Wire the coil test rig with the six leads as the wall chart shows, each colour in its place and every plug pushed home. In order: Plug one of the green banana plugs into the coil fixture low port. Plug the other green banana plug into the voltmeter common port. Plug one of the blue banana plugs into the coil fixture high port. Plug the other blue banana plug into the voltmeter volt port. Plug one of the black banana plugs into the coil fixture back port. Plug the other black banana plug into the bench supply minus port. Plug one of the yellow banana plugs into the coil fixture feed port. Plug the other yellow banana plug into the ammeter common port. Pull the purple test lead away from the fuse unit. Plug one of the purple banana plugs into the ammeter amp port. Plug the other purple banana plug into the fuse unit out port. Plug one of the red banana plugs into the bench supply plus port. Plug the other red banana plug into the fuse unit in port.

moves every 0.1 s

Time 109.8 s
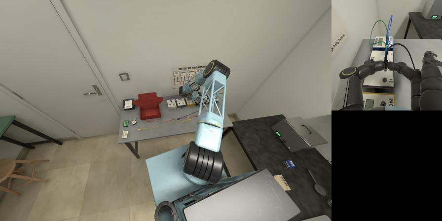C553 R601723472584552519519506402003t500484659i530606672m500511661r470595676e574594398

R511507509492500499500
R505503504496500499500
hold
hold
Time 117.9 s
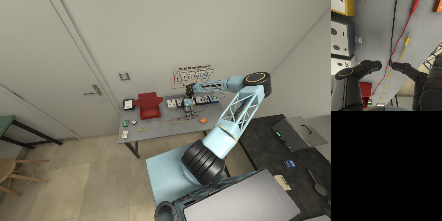C553 R546728427484597484542492409022t500476658i530625657m500522661r470624657e622595370

R476504474490496518500e525543485
R477505475490496518500
R479506476491496517500
R483512481493497513500
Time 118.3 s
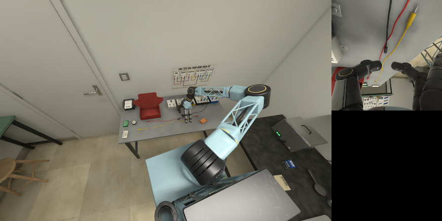C553 R537730417464588470549491413022t500476658i530625657m500522661r470624657e631612365

R489517487495498509500
R494518493
R498516497
R500509499
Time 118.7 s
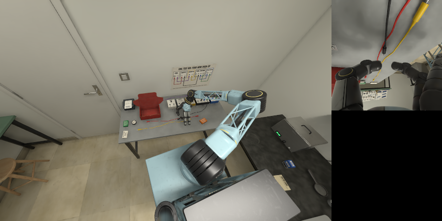C553 R535737415460585467550491414022t500476658i530625657m500521661r470624657e632621365

R500504500
hold
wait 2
R500502500
R500506500
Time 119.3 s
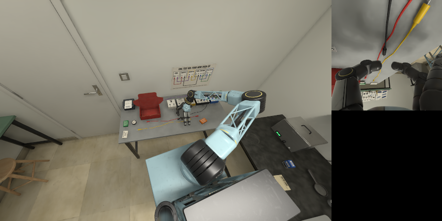C553 R535738415460585467550491414022t500476658i530625657m500522661r470624657e631622365

R500511499
R500514499
R500516499
R500516500
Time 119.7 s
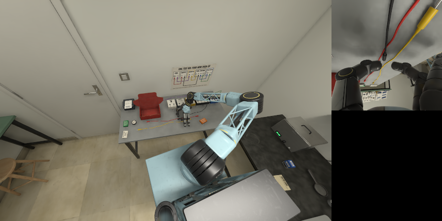C553 R535742414459585467550491414022t500476658i530625657m500521661r470624657e631625365

R500513500500500500500
R500508500
R500504500
hold
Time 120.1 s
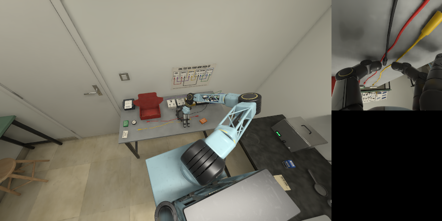C553 R535747415459585467550491414022t500476658i530625657m500522661r470624657e630628366

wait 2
R500501499
R500503499
R501504499
R501505500
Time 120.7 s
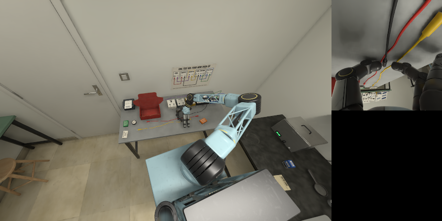C553 R536748414459585467550491414022t500476658i530625657m500522661r470624657e630629366

R500505500
R499505500
R500499500
R501499499
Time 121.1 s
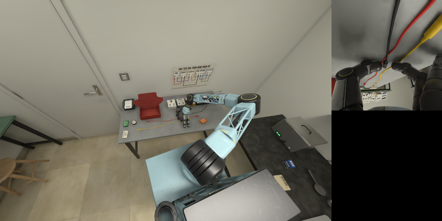C553 R536748415459585467551491414021t500477657i530625657m500522661r470624657e630629366

hold
hold
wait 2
Rt500503500m500496500
Rt500505500m500494500
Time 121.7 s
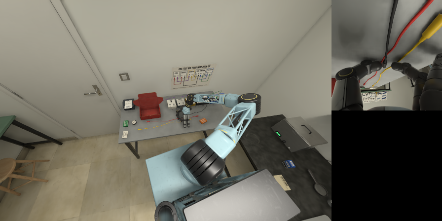C553 R536748414459585467550491414021t500476658i530625657m500521661r470624657e630629366

hold
Rt500504500m500494499
Rt500503500m500494500
Rt500503500m500495500
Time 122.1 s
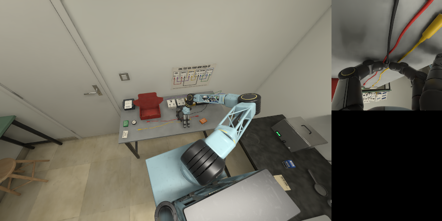C553 R536748414459585467550491414009t500481658i530625657m500514660r470624657e630629366

Rt500504500m500495500
Rt500504500m500500499
Rt500505499
Rt500506499
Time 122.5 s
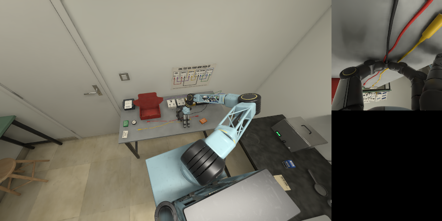C553 R536748414459585467550491414006t500484659i530625657m500513661r470624657e630629366

hold
Rt500502499
Rt500505496i500499501m500490495r500498502
Rt500511492i500495504m500480488r500494505
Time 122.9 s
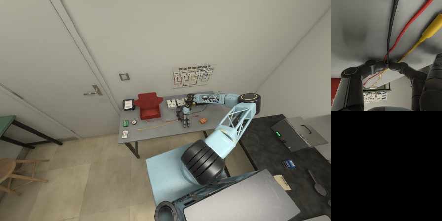C553 R536748414459585467550491414005t500486659i530624657m500514660r470624657e630629366

Rt500516489i500491507m500473482r500493506
Ri500492507r500492506
Rt500517489i500492506r500492506
Rt500517488i500492506m500473482r500492506
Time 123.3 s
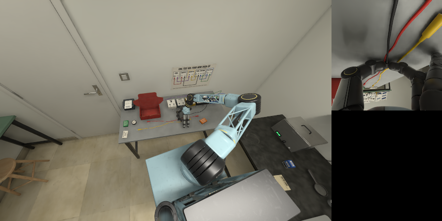C553 R536748414459585467550491414004t500486659i530617663m500513660r470615665e630629366

Rr500492505
Ri500492506r500492505
Rr500492505
Rt500518488i500492505r500492505
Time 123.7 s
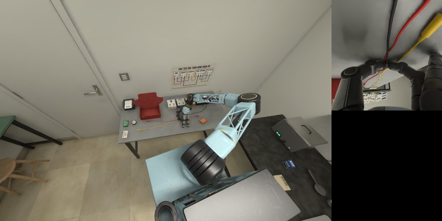C553 R536748414460585466550490414004t500486659i530615665m500513661r470606671e630628366

R499499500
R499496500
R499491501i500492505m500472481
R500485501i500492505
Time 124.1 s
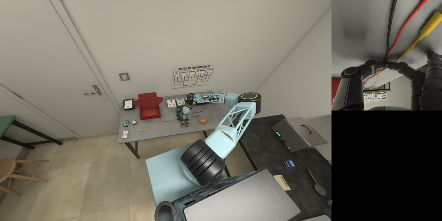C553 R536746414460585467550490414004t500486659i530609669m500513661r470600675e630627366

R500476501501500500500i500492505r500499500
R500469502502501499500i500492504
R500465505505502496500
R500464507508504493500i500496502r500497501
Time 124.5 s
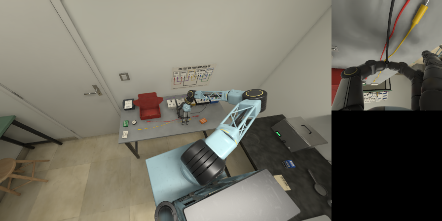C553 R536735415461587470549492413003t500486659i530599674m500513661r470599675e631617364

R500463510511505490500i500496502
R500463511512507488500
R501463512513507487500r500498501
R501463512514507487500e476433501
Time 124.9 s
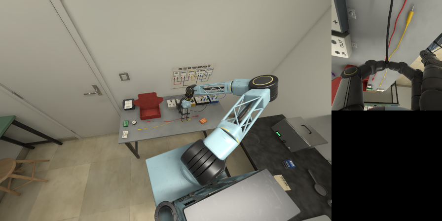C553 R536721420474596488540500409003t500486659i530596676m500513661r470596676e627593365

R501463512514507487500e472435500
R500464512514507487500e467437500
R500469512513507486500e461442503
R500475512513506485500e457450506
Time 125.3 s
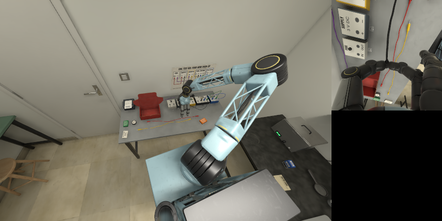C553 R537707425491599509532511406003t500486659i530595676m500513661r470595676e614567365

R500482513513504485500e456461510
R500488513513503484500e456472514
R500491513512503484500
R499493513512503483500
